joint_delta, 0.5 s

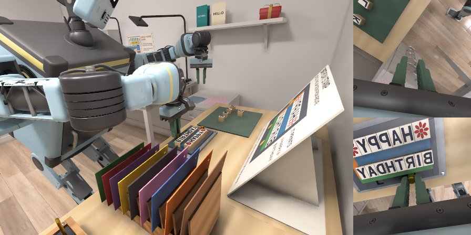R joints 123 2 -96 97 91 -84 107, 412 75 42, 0 0 -100, -21 -98 0, 13. L joints 117 82 -68 115 97 -106 -44, 409 439 159, -1 0 -100, -98 -22 1, 20. Torso joints 342. Base. Camera 662 -440 366, -39 82 -41, 92 40 -7

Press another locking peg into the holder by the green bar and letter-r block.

R497497484496496515498488 L501499500498500499499500 B500500500
